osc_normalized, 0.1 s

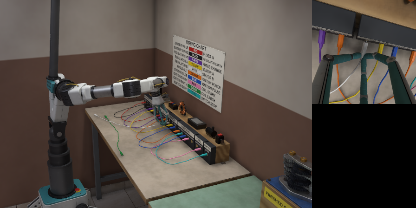R 652 -261 52, 20 -12 -97, -38 -93 3, 2, tips 0 -14 199, 5 1 200, -4 1 200. Base. Camera -430 -2183 997, 44 83 -34, 88 -47 0

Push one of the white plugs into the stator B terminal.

[0.022, -0.001, 0.003, 0.000, 0.000, 0.000, 0.88, 0.000, 0.000, 0.000, -0.007, 0.000, -0.001, 0.007, 0.000, -0.001, 0.000, 0.000, 0.000]
